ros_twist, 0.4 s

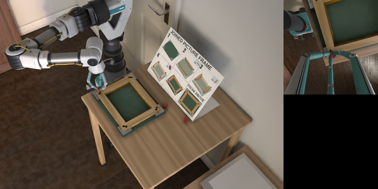R 343 -263 920, 4 -4 -100, 73 -68 5, 5, tips 0 -9 198, 8 5 199, -8 4 199. Base. Camera 1371 -647 2322, -50 32 -81, 53 85 1

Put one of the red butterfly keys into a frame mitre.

twist: {linear: {x: 0.002, y: 0.001, z: -0.021}, angular: {x: 0.00, y: 0.00, z: 0.00}}
gripper: {position: 0.009}
thumb: {thumb_x: 0.000, thumb_y: 0.000, thumb_z: 0.000}
index: {index_x: 0.000, index_y: 0.000, index_z: 0.000}
middle: {middle_x: 0.000, middle_y: 0.000, middle_z: 0.000}
cmd_vel: {linear: {x: 0.000, y: 0.000}, angular: {z: 0.000}}
